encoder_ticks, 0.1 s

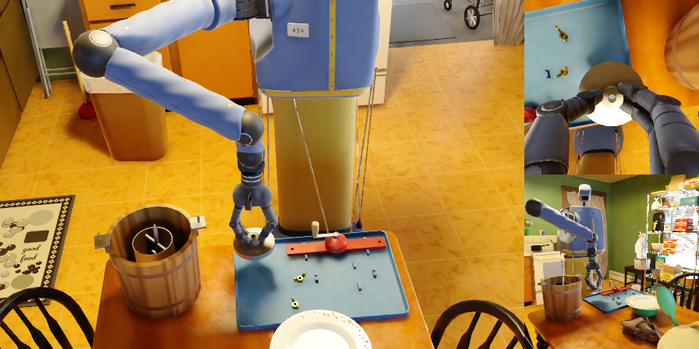R joints 100 38 -123 125 -62 -21 -90, 635 -185 137, 22 -2 -98, -13 -99 -1, 23, tips 0 -24 176, 15 19 177, -15 23 178. Torso joints 783. Base. Camera 1951 -16 1436, -77 -8 -63, -6 100 -5
3185,2477,643,3468,1337,1806,1026,23,0,-24,176,15,19,177,-15,23,178,783,0,0,2048

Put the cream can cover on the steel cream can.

3247,2513,660,3499,1303,1865,1025,8,0,0,165,15,0,169,-15,3,170,782,0,0,2048
